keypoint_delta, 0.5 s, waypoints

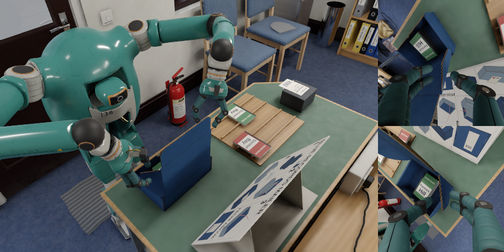R -150 648 496, 40 89 21, -9 27 -96, 33, tips 0 -25 146, 12 24 147, -12 26 146. L 37 635 687, -20 89 -41, 97 25 6, 33, tips 0 27 145, 12 -24 147, -12 -23 147. Base. Camera 847, -3 69 73, 100 4 0

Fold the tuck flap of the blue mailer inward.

R516420499470518484500498491t500500500i500500500m500498500 L520476503485488479496502513t500499500i500500501m500500500 B500500500
